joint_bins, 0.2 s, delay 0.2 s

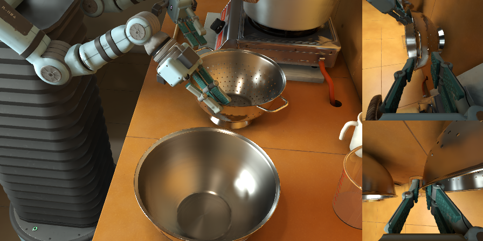R joints 33 -4 89 -21 -72 24, 610 -253 119, 74 -28 -61, 40 91 8, 12. L joints 26 -3 89 53 -69 37, 546 15 135, 54 -78 -33, -18 27 -95, 32. Torso joints 428. Camera 605 -880 638, -9 73 -68, 99 12 0

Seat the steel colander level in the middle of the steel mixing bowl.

128 124 126 119 129 135 1 128 128 128 128 128 128 69 128
